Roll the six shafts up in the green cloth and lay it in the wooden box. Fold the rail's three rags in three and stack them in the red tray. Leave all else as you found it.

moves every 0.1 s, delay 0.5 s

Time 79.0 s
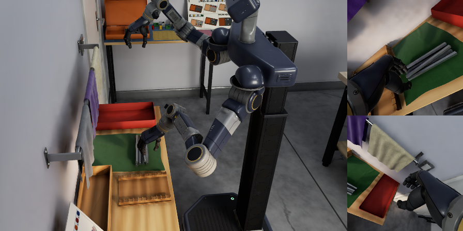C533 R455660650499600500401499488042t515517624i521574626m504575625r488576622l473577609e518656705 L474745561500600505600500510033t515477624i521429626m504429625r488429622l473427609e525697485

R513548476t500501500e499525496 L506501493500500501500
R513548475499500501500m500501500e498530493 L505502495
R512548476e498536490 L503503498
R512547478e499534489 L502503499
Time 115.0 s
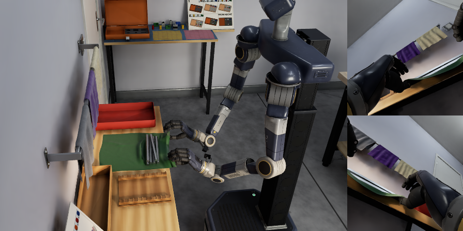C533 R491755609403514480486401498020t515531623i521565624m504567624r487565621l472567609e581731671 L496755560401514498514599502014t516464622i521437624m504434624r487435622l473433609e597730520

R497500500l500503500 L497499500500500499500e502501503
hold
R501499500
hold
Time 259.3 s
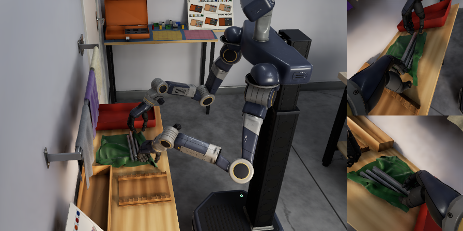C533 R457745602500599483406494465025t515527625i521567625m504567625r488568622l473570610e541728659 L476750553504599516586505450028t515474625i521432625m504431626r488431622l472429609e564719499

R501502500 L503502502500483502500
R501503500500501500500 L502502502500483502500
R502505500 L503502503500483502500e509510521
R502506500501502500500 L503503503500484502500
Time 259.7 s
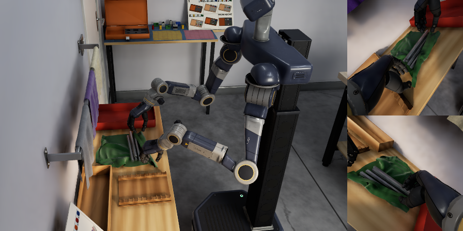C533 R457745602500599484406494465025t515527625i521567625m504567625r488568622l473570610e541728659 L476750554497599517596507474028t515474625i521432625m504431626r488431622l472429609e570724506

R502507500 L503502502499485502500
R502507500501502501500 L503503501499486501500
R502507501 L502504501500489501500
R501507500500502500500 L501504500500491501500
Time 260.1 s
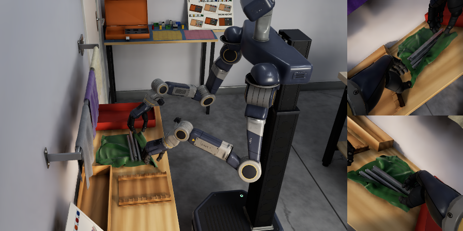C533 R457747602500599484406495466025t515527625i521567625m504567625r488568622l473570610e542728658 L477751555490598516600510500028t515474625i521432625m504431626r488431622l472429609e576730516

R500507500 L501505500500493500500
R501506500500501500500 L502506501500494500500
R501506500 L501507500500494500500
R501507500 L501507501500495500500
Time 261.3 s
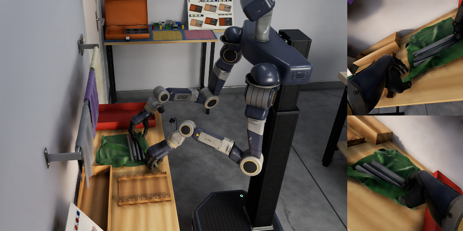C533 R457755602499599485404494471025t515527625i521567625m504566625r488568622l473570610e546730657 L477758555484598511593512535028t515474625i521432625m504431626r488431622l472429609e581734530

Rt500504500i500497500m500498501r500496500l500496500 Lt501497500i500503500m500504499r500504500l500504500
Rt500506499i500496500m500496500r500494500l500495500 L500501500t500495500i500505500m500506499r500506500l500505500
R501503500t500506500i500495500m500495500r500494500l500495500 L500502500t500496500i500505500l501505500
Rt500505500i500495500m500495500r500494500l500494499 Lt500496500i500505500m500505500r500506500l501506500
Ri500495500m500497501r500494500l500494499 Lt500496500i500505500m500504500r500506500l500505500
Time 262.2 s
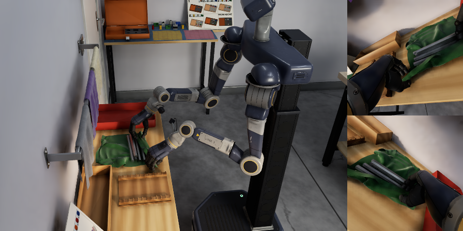C533 R457756602498599485404494471014t516533624i521563625m504561625r488562622l472565610e546730657 L478759555483598511592512536019t515470624i521437625m504437625r488437622l472435609e581734530

Rt500504500i500495500m500495500r500494500l500495500 Lt500495499i500506499m500505500r500506500l500505500
Rt500504500i500494499m500495500l501495500 Lt500494500i500506499m500505500r500505499l500506500
Rt500505500i500494499m500495500l501495500 Li500505499m500505500l500505500
Rt500506500m500495500 Lt500494500m500505500
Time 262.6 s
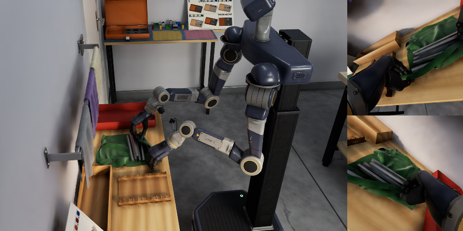C533 R457756602499599485404495471003t515538624i521556625m504556625r488554622l472558609e546730657 L478759555484598511592512536009t515467625i521444626m504442625r488445622l472442609e581734530

Rt500504499i500498500m500498499l500498500 Lt500492499m500505500r500501500
Rt501508497i499496499m500496498 Lt500492497i500506498m500500499
Rt501513496i499492497m500495498 Lt500487496i499509497m500501499
Rt502514496i499491497 Lt501485495i499510496m500501499
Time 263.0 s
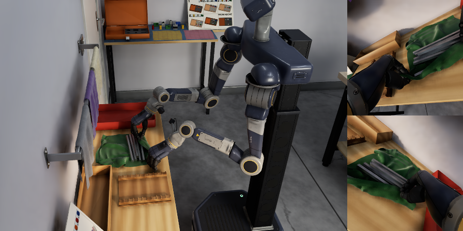C533 R457756602499599485404495471000t515540625i521551626m504551626r488547622l472552609e546730657 L478759555483598510592512536000t515462625i521449626m504448625r488452622l472449610e581734530

Rt502514496
Rt502511497i499492497
Rt502510497
Rt503513496i498491497m501497498 L500500499t502483494i498512496m500502499
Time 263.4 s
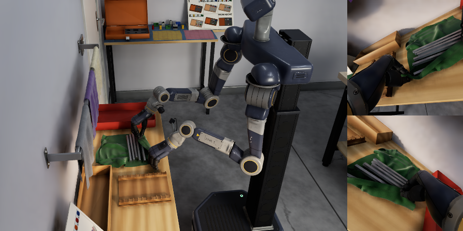C533 R457756602499599485404495471000t514542625i521550626m504549626r488547622l472549609e546730657 L478759555483598510592512536000t515461626i522448626m504452625r488453621l472451609e581734530

R502500500t503518493i498488495m501495497 L500498499t502480492i497514494m501503498
R501498500t503519493i498487495 L499496499500501500500
R501495501 L498492498i498514495
R500493501499500500500t502518493 L497489497500502500500t503487495i500511496m500502499
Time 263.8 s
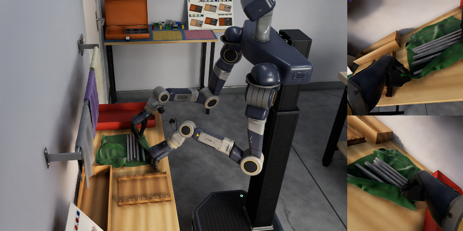C533 R457756602499599485404495471000t514545625i522550626m504547626r488547622l472549609e546730657 L478759555483598510592512536000t515460625i522448626m504452625r488453621l472451609e581734530

R500491501t502514495i496489496 L497488497t503490497i500510497m500501500
R500490501t501510496i497491496m500496498 L497488497500502501500
R500491501t502512495i497490496 L497488498500502501500
R500492501499500500500t502515495i498489496 L497489498500502500500
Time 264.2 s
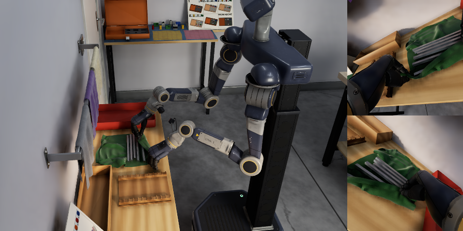C533 R457755602499599485404495471000t515547625i524551626m504547626r488547622l472549609e546730657 L477758555484598511593511536000t513458625i520448626m505452624r488453621l472451609e579733528

R500494501t503518494i498489496m501496498 L498492498e490495489
R501496501t503519492i498488495m501495497 L500495499500501500500e494497492
Rt503519492i497488495 L501497500
R501499500t501497500i497501500m500503500r500504500l500504500
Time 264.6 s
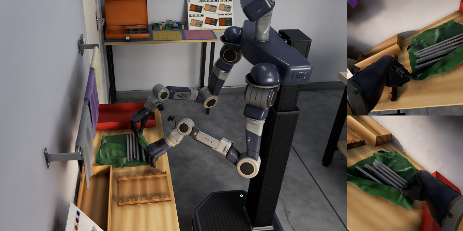C533 R457752602499599484404495471000t514545625i522550625m504547625r488547622l472549609e544730657 L475753554484598511594512533000t514460625i522449626m505452625r488453621l472451609e575732523

Rt501496500
hold
Rt501501500i499496499m500501500
Rt502507497i499493497m500499499
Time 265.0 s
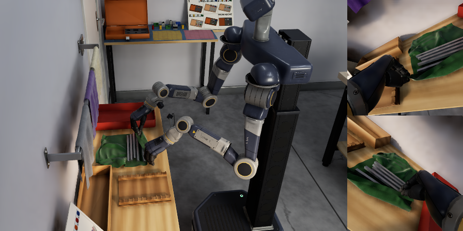C533 R457750603499599483404495471000t514547624i524550626m504547626r488547622l472549609e544729657 L474750553484598511594512531000t514460625i522449626m505452625r488453621l472451609e573731520

Rt502506498i500494498m500500499
Rt502505498i500495498
Rt502509497i499492497m501499499
Rt502510496
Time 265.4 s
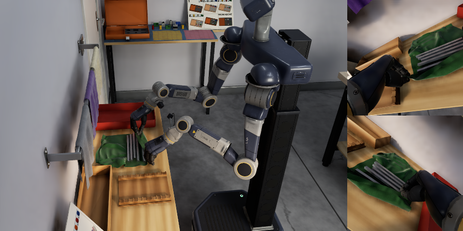C533 R457750602499599483404495471000t514545624i521552626m504549625r488551622l472553609e544729657 L474750553484598511594512531000t514460625i522449626m505452625r488453621l472451609e573731520

Rt502511496i499491497
Rm500498499
Rt502510496
Rt501507497i498493497m500498499
Rt501506498
Rt502508497i498493497
Rt502511496i499491497
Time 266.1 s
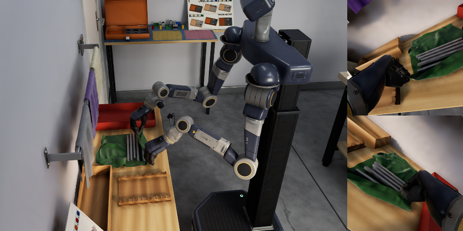C533 R457750602499599483404495471000t514547623i522552626m504549625r488551622l472553609e544729657 L474750553484598511594512531000t514460625i522449626m505452625r488453621l472451609e573731520

hold
Rt502510496
Rt502507497i499492497
Rt502506497
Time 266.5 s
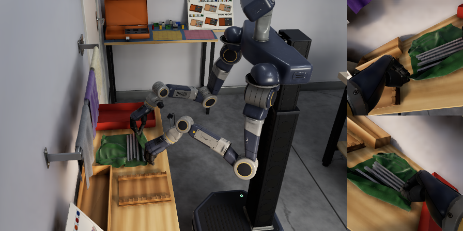C533 R457750602499599483404495471000t514546623i521553626m504549625r488551622l472553609e544729657 L474750553484598511594512531000t514460625i522449626m505452625r488453621l472451609e573731520

Rt502507497
Rt502510496i498491496
Rt502512496i498490496m500497499
Rt502513495
Rt502512496
Rt502508497i499492497m501498499
Rt502506498
Rm501499499
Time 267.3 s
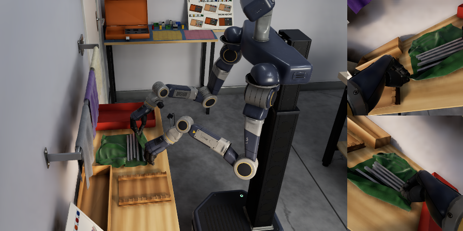C533 R457750602499599483404495471000t514547623i521553626m504549625r488551622l472553609e544729657 L474750553484598511594512531000t514460625i522449626m505452625r488453621l472451609e573731520

Rt502507497m500498499
Rt502508497
Rt502509497i499491497
hold
Rt502508497
Rt502505498i499493497m500499499
Rt502504498
Rt502506497i499493497
Rt502511496i499490497m501497499
Rt503514495i499489496
Rt502512496i499490496
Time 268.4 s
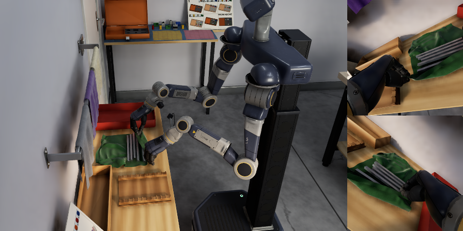C533 R457750602499599483404495471000t514546624i521553626m504549625r488551622l472553609e544729657 L474750553484598511594512531000t514460625i522449626m505452625r488453621l472451609e573731520

Rt501505498i499493497m500499499
Rm500498499
Rt502507497i498492497
Rt502509497i498491497
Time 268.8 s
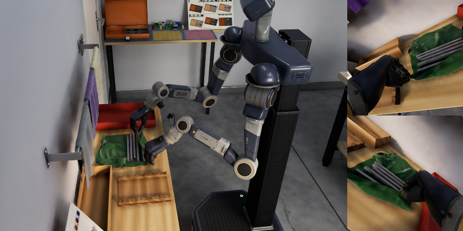C533 R457750602499599483404495471000t514547623i522553626m504550625r488551622l472553609e544729657 L474750553484598511594512531000t514460625i522449626m505452625r488453621l472451609e573731520

R501500501500501501500t501501499i499498499m500504500r500506500l499506501
R501500502501503501500t501485501i500510500m500512500r500514501l498514501
R501501503502504501500t501478501i501517499m500522500r500517500l500517500
R502502503502505501500i500515500r500517500
R502503503501504501500t500485500i499512499m500511500r500510499l501508499
R501503503501503501500m500504500l501506499
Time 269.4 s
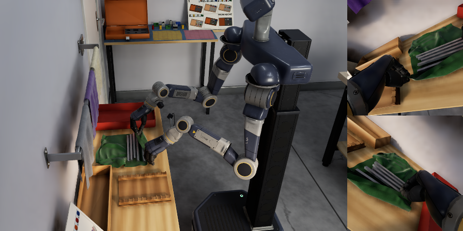C533 R457750603499599483404494471000t514547623i521553626m504550625r488551622l472553609e544730657 L474750553484598511594512531000t514460625i522449626m505452625r488453621l472451609e573731520

R501504502501503501500
R501506501i500501500
R501507501l500501500
R501507502500501500500
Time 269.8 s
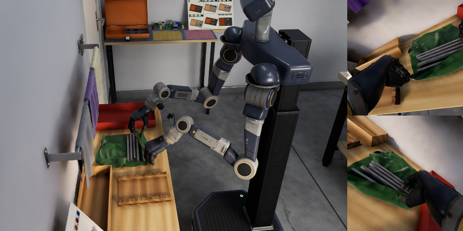C533 R457751604497599486403494477028t515527624i522569626m504571625r488571622l472570610e546730657 L474750553484598511594512531000t514460625i522449626m505452625r488453621l472451609e573731520

R501507501
R500507500
R501506500
R501504500
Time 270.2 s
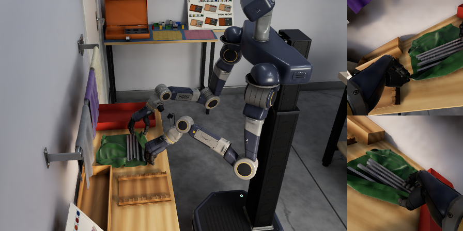C533 R457753605495599486402493480038t515520624i521573625m504573625r488573621l473575609e548731656 L474750553484598511594512531000t514460625i522449626m505452625r488453621l472451609e573731520

hold
Rm500501501
hold
hold
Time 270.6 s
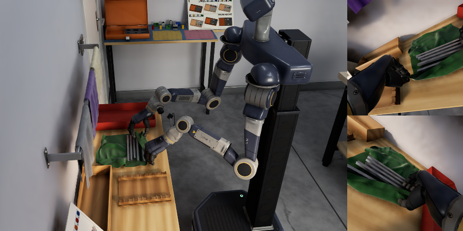C533 R456756605495599486402493481038t515520624i521573625m504573625r487573621l472576609e549731656 L474750553484598511594512531000t514460625i522449626m505452625r488453621l472451609e573731520

Rt500504500i500496500m500497501r500495500l500494500
hold
Ri500496500m500496500r500495500l500495500
R501502500t500498500i500496500m500498500r500495500l500495500
Ri500496500m500501500r500495500l500495500
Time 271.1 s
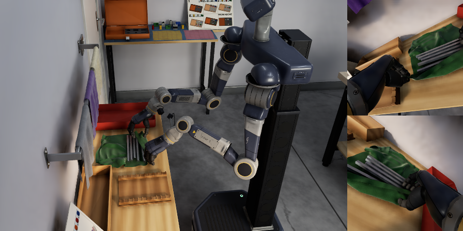C533 R456756605495599487402492481038t515520624i521573625m504573624r488573621l472576609e549731656 L474750553484598511594512531000t514460625i522449626m505452625r488453621l472451609e573731520

Ri500496500r500495500l500495500
Rt500504500i500500499m500499500r500498500l500499500
Rt500509499i500499499
Rm500498500r500499500
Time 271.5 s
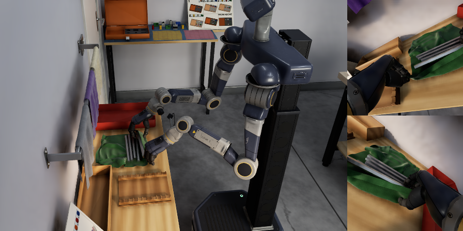C533 R456757605495599487402493481031t515523624i521569625m504569625r488568621l472570609e549731656 L474750553484598511594512531000t514460625i522449626m505452625r488453621l472451609e573731520

Rt500507499i500498500m500498500
Rl500499500
Rt500504499i500498500m500498499l500498500
Ri500498500m500498500
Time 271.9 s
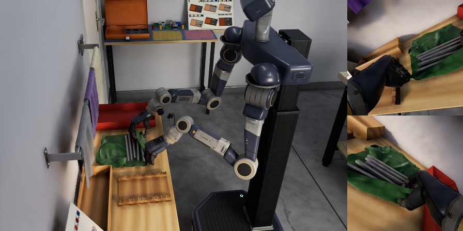C533 R457757605495599487402493481033t515520624i521566625m504570625r487564622l472565609e549731656 L474750553484598511594512531000t514460625i522449626m505452625r488453621l472451609e573731520

Rt500503500r500499500
Ri500498500l500499500
Rm500498500l500499500
Rt500503500i500498500r500498499l500498500
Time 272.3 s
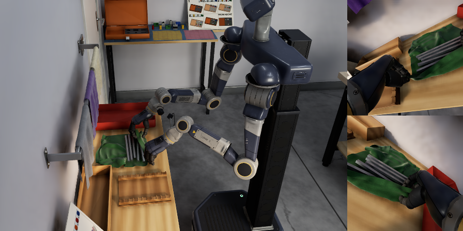C533 R457757605495599487402493481022t515529623i521565624m504567625r487563622l472565609e549731656 L474750553484598511594512531000t514460625i522449626m505452625r488453621l472451609e573731520

Ri500498500m500497500
Rt500504499i500497499m500497499l500498500
Ri500497500m500497499
R501500500t500504499m500497499l501498500
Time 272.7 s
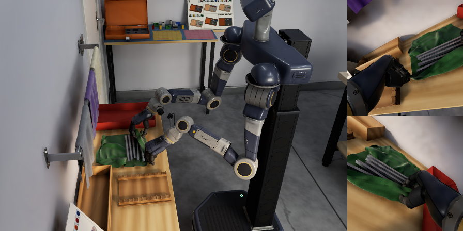C533 R457757605495599487402493481019t515530623i521563625m504566625r487563622l472563609e549731656 L474750553484598511594512531000t514460625i522449626m505452625r488453621l472451609e573731520

R501499500r500501500
R501498500
R501498500t500503500i500497499m500498500l500499500
R500497500t500504499m500498500
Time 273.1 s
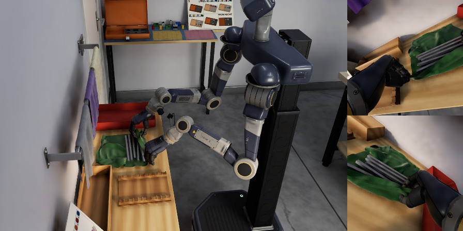C533 R457757605495599486402493481016t515532623i521561624m504564625r487561621l472561609e549731656 L474750553484598511594512531000t514460625i522449626m505452625r488453621l472451609e573731520

Rt500505499i500497499m500498500
R501498501t500506498i500496499m500497499l500499500
Rt500502500i500499500m500498500
Rt500502500i500499500l500499500
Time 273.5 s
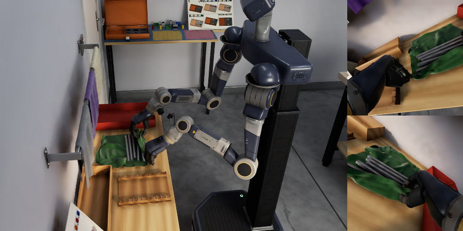C533 R457756605496599487402493481014t515533623i521560625m504562625r487562621l473559609e549731656 L474750553484598511594512531000t513460625i522449626m505452625r488453621l472451609e573731520

R501499500t500502500i500498500m500499500l500499500
Rt500504499i500497499m500498499l500498500
Rt501505498i500497499m500497499
Rt501506498i500497499
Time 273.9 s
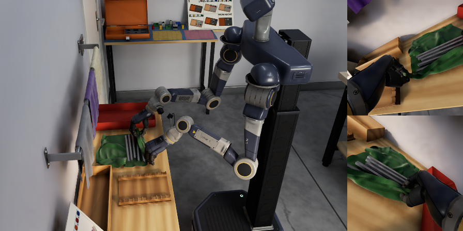C533 R457756605495599487402493481006t516538622i521557624m504560624r487562621l473558609e549731656 L474750553484598511594512531000t513460625i522449626m505452625r488453621l472451609e573731520

Ri500497499
Rm500499500
Rt500505499i499496499m500499500l500499500
hold
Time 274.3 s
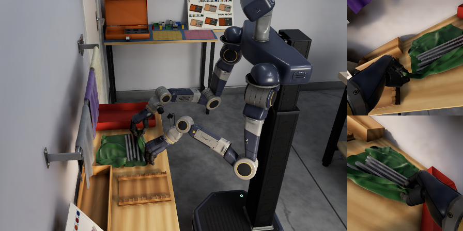C533 R457756605495599487402493481001t516540622i521555624m504558624r487562621l472557609e549731656 L474750553484598511594512531000t513460625i522449626m505452625r488453621l472451609e573731520

Rt501505498m500499500l500499500
Rt501506498i500495499m500498500l500499500
Rt501508497i500494498r500499500l500499500 Lt502487496
R502498500t502513495i500491497m500497499l500499500 L500499500500501500500t503486496i499509497
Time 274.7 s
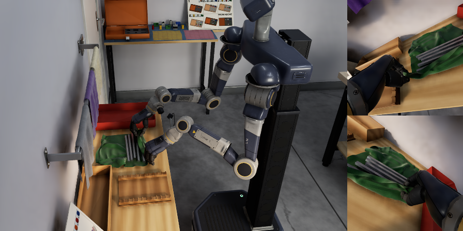C533 R457755605495599487402493481000t516541622i521554624m504556624r487562621l472556609e549731656 L474750553484598511594512531000t513460625i522449626m505452625r488453621l472451609e573731520

R503495501499501500500t502515494i499490496m500497498l500499500 L499498499t503486495m500502499
R504493502498501501500r500499500l500499500 L498497499500502499500
R505491502498501501500m500497499l500499500 L497496499500504499500
R505489502498501501500r500499500 L496495498500504499500
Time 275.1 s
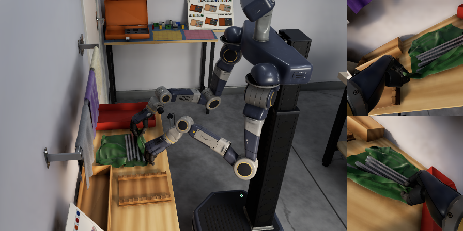C533 R457756605495599487402493481000t515542622i521554624m504554624r487562621l472554609e549731656 L474750553484598511594512531000t513460625i522449626m505452625r488453621l472451609e573731520

R504489502i500489496r500499500l500499500 L496494498501503500500
R502491501499500500500t503514494m500496499r500499500 L495494499501503500500
R500491501499501500500r500499500 L495494499500503500500
R499491501i499489496r500499500l500499500 L494494499500503500500
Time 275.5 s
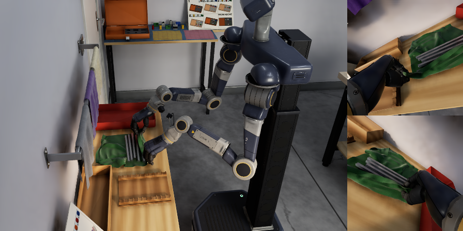C533 R458753605495599484402492483000t514544621i520555625m504553623r487561621l472553609e550732656 L473749553486598512595511528000t514460625i522449626m504452625r488453621l472451609e570730518

R499491501500501501500t503514494m501496498r500499500 L493493498500503500500
R498491501500502501500r500499500 L492492499500503500500
R497491500i498489496r500499500l501499500 L492491499500503500500
R497491500500501501500r500499500 L492491498500503500500
